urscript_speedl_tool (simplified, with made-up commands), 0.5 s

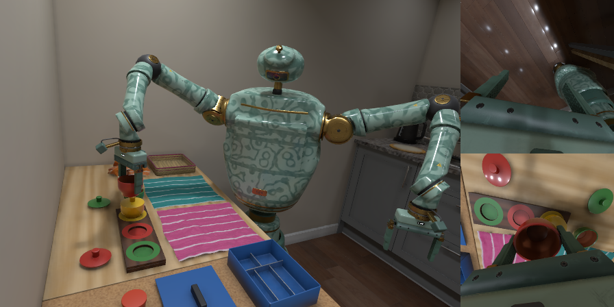R -286 380 820, -1 100 0, -77 -1 63, 77. L 589 461 716, 0 100 0, -94 0 33, 110. Base. Camera 537, 3 28 96, 99 -10 0

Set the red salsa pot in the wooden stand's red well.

right: speedl(in_tool([0.016, -0.104, 0.100, 0.00, 0.00, 0.00]), a=5)
right: rq_move(87)
left: speedl(in_tool([0.000, 0.000, 0.000, 0.00, 0.00, 0.00]), a=5)
left: rq_move(0)
set_base([0.000, 0.000, 0.000])
